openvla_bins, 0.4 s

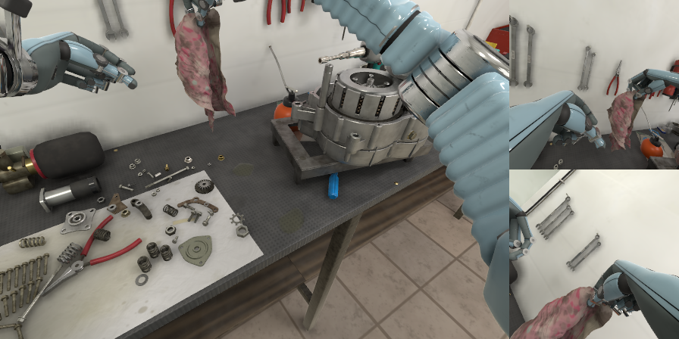R -118 -315 545, -22 49 84, -77 -62 16, 0, tips 17 83 125, 18 95 128, 6 70 80, -10 65 58, -22 62 51. L -225 -167 460, 72 25 64, 37 65 -67, 16, tips 17 -60 127, 16 -116 127, 7 -69 82, -9 -63 72, -20 -61 63. Head -19 41. Camera 1357, 0 -75 -66

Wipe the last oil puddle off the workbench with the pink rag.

146 134 120 152 98 90 0 128 128 128 128 128 128 128 128 128 128 128 128 128 128 128 145 124 152 126 131 126 34 128 128 128 128 128 128 128 128 128 128 128 128 128 128 128 128 128
